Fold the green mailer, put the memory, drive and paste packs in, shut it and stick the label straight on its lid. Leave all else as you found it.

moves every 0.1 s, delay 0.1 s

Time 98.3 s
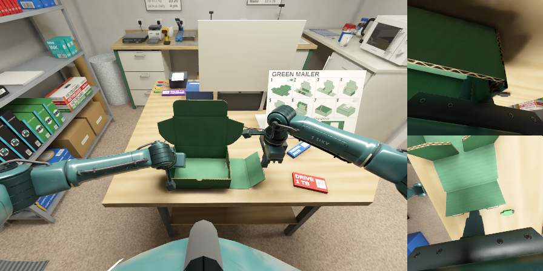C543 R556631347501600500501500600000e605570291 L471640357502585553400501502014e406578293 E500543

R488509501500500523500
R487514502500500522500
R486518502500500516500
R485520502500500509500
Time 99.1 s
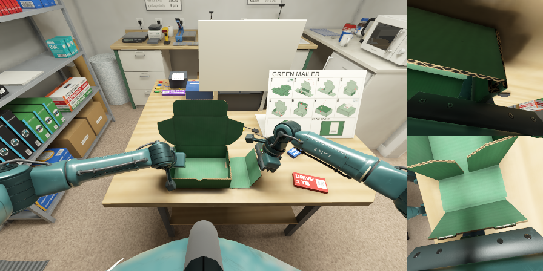C543 R546641347469595500501500600000e605578286 L472640357502585553400501502014e407578293 E500543

R493491501500500500520
R490487500
R486484497500500500540
R481483494
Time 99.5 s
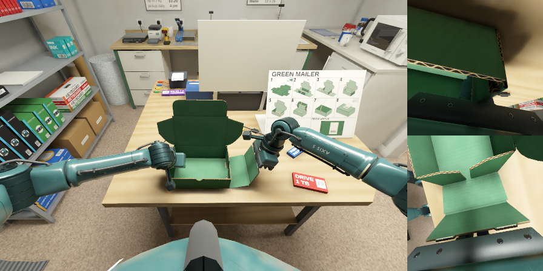C543 R543637347470595500501500600012e605577287 L471640357502585553400501502014e406578293 E500543

R478484492500500500535
R476488490500500499500
R476491490499499497500
R477494491499499494500
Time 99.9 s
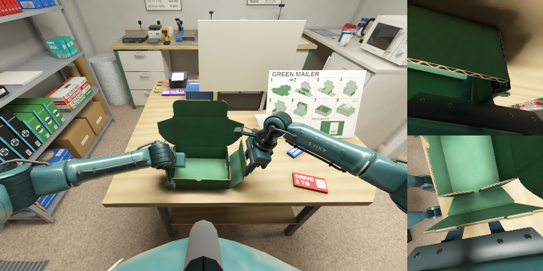C543 R533630342472596501501500600052e603575290 L471640357502585553400501502014e406578293 E500543

R479497493499500492500
R487500496
R496501500500500498500
hold
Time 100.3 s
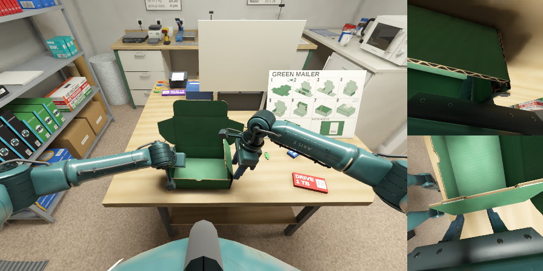C543 R528629340479598500501500600052e599575293 L472640357502585553400501502014e407578293 E500543

hold
R499499501512499494506e504503496
R499497501525499489500
R499495500530499487500
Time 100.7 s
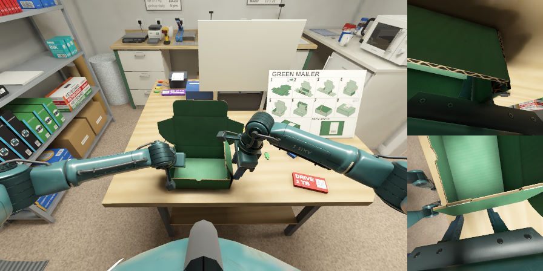C543 R528628340485598513500487599058e599575293 L471639357502585553400501502014e406577293 E500543

R499493501531497488509
R496492501530487496500
R493493500525475502500
R491497499511465502500
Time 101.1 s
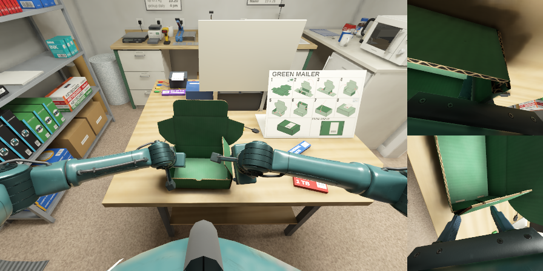C543 R526624340486581557481442579067e606576287 L471639357502585553400501502014e407577293 E500543

R490502499496461498496
R490506500485465491500
R491509499479471485494
R492511498479475481500
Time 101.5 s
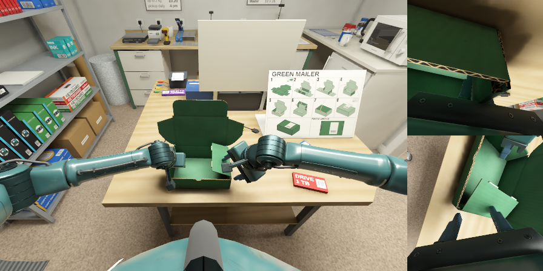C543 R523625339471589536442454567060e609568288 L471639357502585553400501502014e406577293 E500543

R494513498481478480490
R497515500484479479500
R499515501487478480494
R501513503491476484500
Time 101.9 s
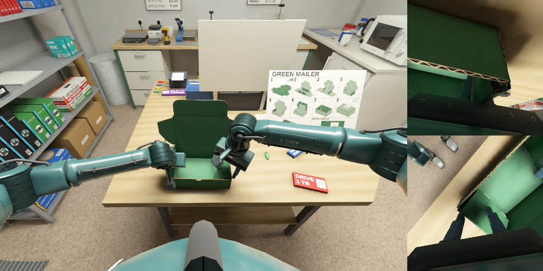C543 R521630339496600503411495545045e589562304 L471639357502585553400501502014e407577293 E500543

R502512505495473488497
R502511506498473490500
R502512507498475491500
R503511505499484494500
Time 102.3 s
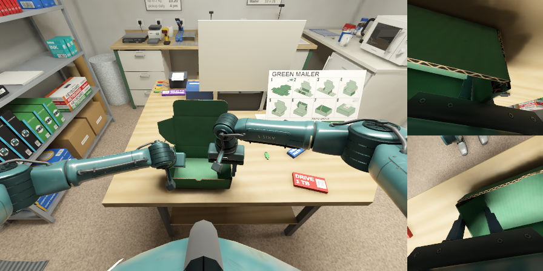C543 R521634340510599499401510511042e581562307 L471639357502585553400501502014e407577293 E500543

R504512503500494498496
R504512501
R503509501500501500486
R502504501500501503500
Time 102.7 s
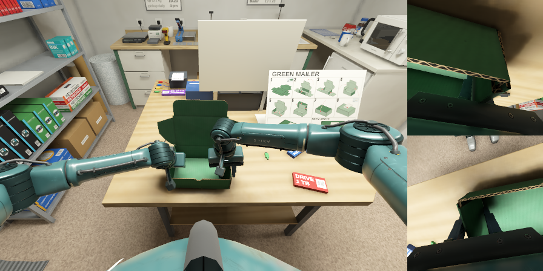C543 R522638341513599500401513502030e579563307 L471639357502585553400501502014e407577293 E500543

R501499501500500507482
R503497501500500508500
R504497501500500506490
R505498502500500503500
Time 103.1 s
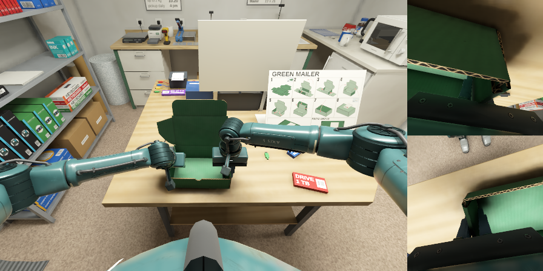C543 R523637341502600500400502502013e584563305 L471639357502585553400501502014e406577293 E500543

R505499502500500502496
hold
hold
hold
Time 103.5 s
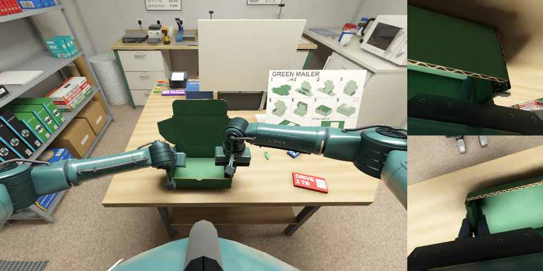C543 R524637341499600500400499502010e587563304 L472639357502585553400501502014e407577293 E500543

R502499501499500499497
hold
hold
hold
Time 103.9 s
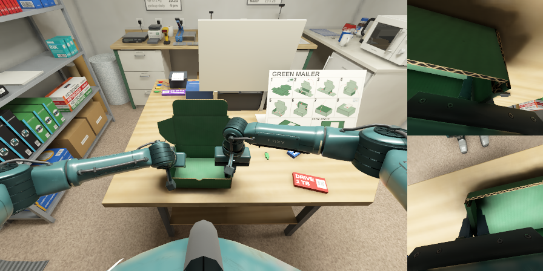C543 R524637341501600500400501502009e587563304 L472639357502585553400501502014e407577293 E500543

hold
hold
hold
R501499501500501501512
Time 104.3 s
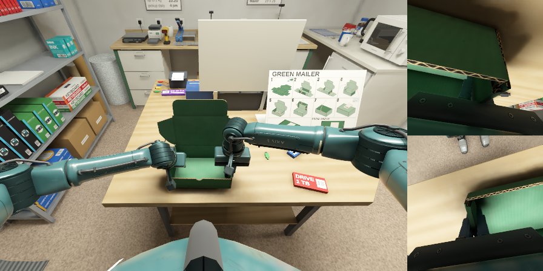C543 R524637341501600500400501502009e586563304 L472639357502585553400501502014e407577293 E500543

hold
hold
hold
R501501509508499500500
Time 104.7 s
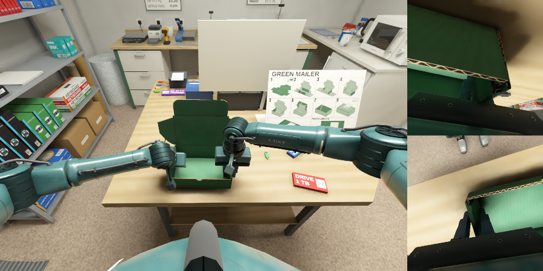C543 R524637341500600500400500502021e587563304 L472639357502585553400501502014e407578293 E500543

R502502523523499499500
R502502532534500499500
R502500535538500499500
R502500528530500499488
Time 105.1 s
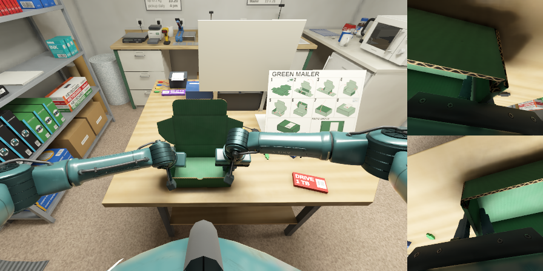C543 R524637350501593536400500501022e590563303 L472639357501585553400500501015e407578293 E500543

R501502514515500500500
R502504506
hold
R504505504 L498510500501501500495
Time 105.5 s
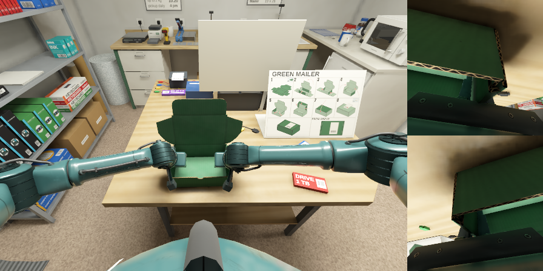C543 R523637355499584554400499500011e591565302 L472639357500585553400500501015e407578293 E500543

R504511503 L498507500
R504516503 L498508500
R504517502 L500513500
R504520502 L500517500502501500500
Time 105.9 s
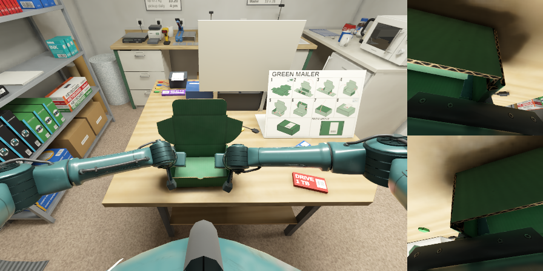C543 R524639356499584555400499500011e590567302 L471639358500585553400500501011e408578294 E500543

R504522502 L500521500
R503523502 L500522500
L500522499
hold
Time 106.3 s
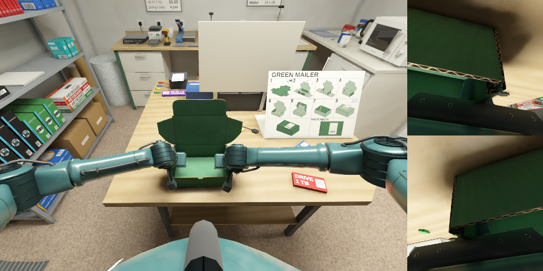C543 R524640356500585553400499501011e590567303 L471640359500584554400500500011e408578294 E500543

hold
hold
hold
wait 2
R504520503503500499503 L500521500502501500503
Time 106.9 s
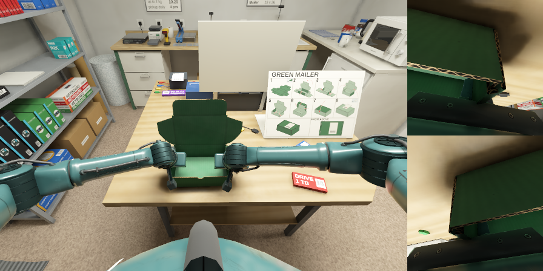C543 R524640356500585552400499501011e590567303 L471640358500585553400500500011e408578294 E500543

hold
hold
L498521500
hold
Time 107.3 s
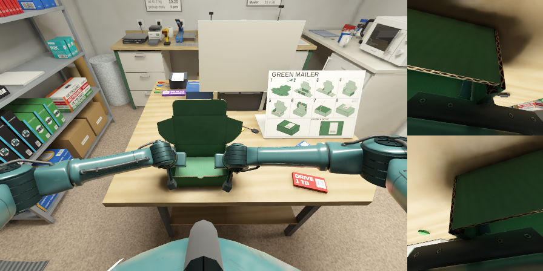C543 R524640356499585553400499501014e590567303 L472640358501585553400501501015e408578294 E500543

hold
hold
hold
hold
